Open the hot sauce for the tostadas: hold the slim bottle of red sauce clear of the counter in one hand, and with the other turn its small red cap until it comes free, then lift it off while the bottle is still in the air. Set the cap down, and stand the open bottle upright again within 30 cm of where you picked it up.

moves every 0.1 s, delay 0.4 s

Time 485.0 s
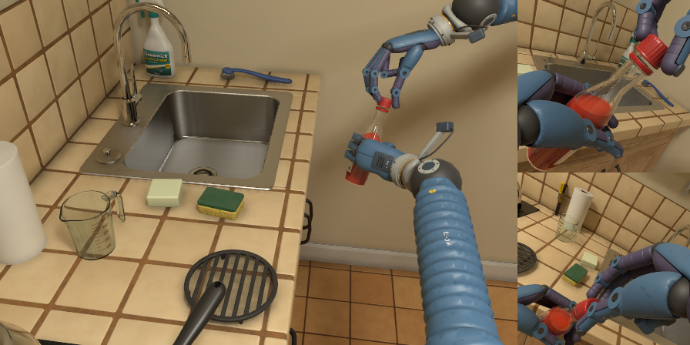C535 R566614482472591471404475514023t515522645i524560642m506561641r490536557e716575545 L564643482520541589595513473008t507468646i522441638m506449640r490436638e569631306

R502496500t500509500m500496499
R502497499
L501498498500500500500
hold
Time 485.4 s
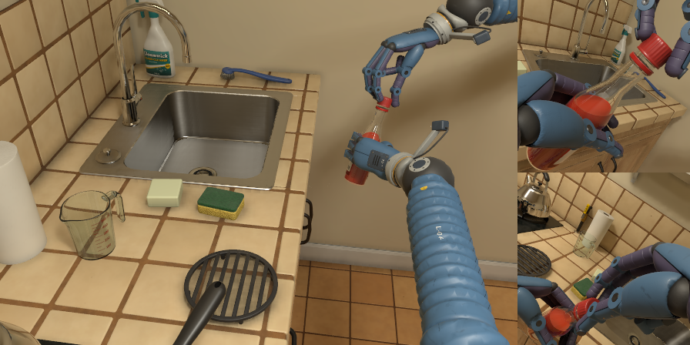C535 R566614483471591471405469496023t515523645i524560642m506561641r490536557e717580546 L565643482525542587594511468008t507468646i522441638m506449640r490436638e567626305

hold
hold
hold
L501497498
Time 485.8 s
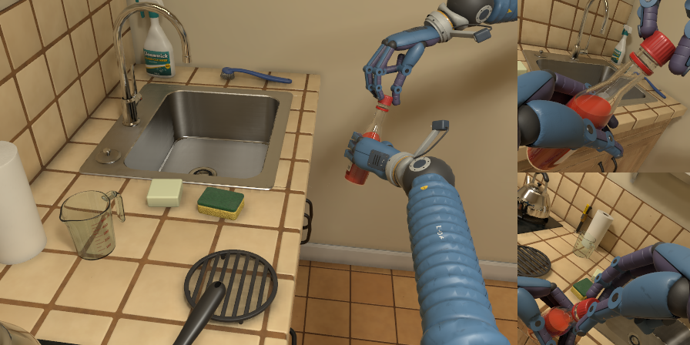C535 R566613483471591470405469497024t515522645i524560642m506562642r490536557e717581546 L565643482525543587594511468008t507468646i522441638m506449640r490436638e567626305

hold
hold
R502495499 L501497498
R502493500
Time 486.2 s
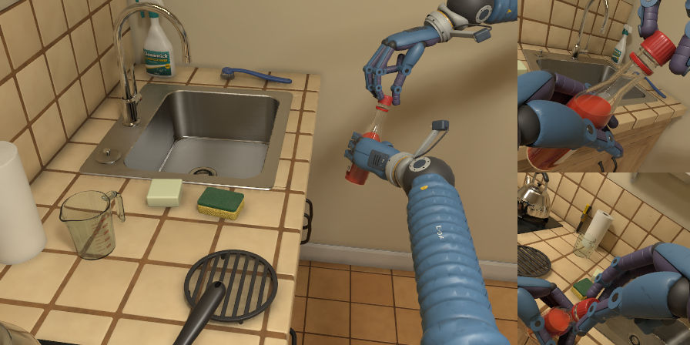C535 R566613483471591470405469497024t515522645i524560642m506562642r490536557e717581546 L565643482525543587594511468008t507468646i522441638m506449640r490436638e567626305

R504489502
R505486503
R506483504
R504481504501499499500 L500498498501500501500
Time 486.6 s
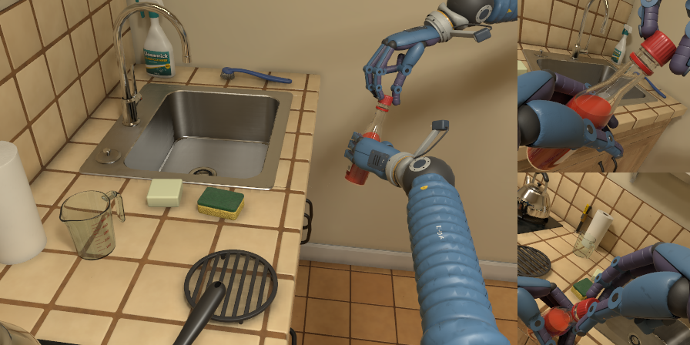C535 R566613483471591470405469497024t515522645i524560642m506562642r490536557e717581546 L565643482525543587594511468008t507468646i522441638m506449640r490436638e567625305

R494481507502499498500 L495498496502498500500
R480483507504499497500 L489499494504494499500
R466497504505499496500 L479500491507490498500e508536500
R458513500506499495500t502510501m500495498 L471501488509486497500e511545500
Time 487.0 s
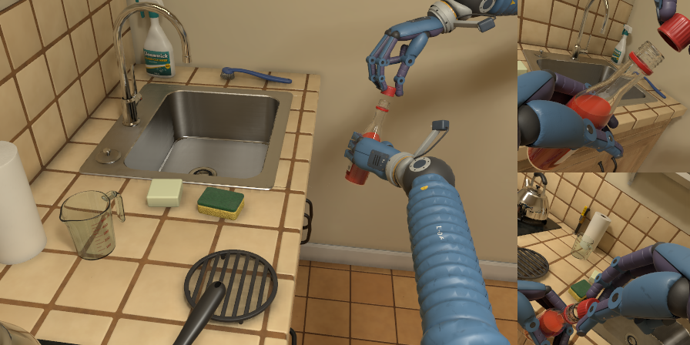C535 R568608485471591470405469497024t514522645i524560642m506562642r490536557e719582546 L565643482525543587594511468008t507468646i522441638m506448640r490436638e567626305

R457525499505499496500t502512500i499493497m500494497 L467501487510484496500e514549503
R460529498505499496500t502514500i498492497m500493497 L467502488510484496500e517551506
R464531499505500496500 L467500489510483497500e518546510
R467533499505500497500t501515500 L467500489510483497500e518541513
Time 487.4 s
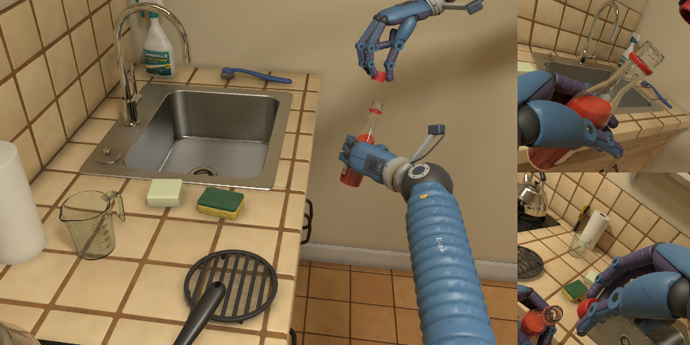C535 R560603488476594474404473494024t514522645i524560642m506562642r490536557e711566542 L559643480518537591596511476008t507468646i522441638m506448640r490436638e569635303

R469537498505499496500 L467500489510482497500e518536516
R471539497506499496500 L466500489509482498500e517530519
R472539497506499496500t501512500i499493498m499495498 L465499489508482498500e515524521
R474540497505499496500t501513500m499494498 L463499488507481498500e513519524
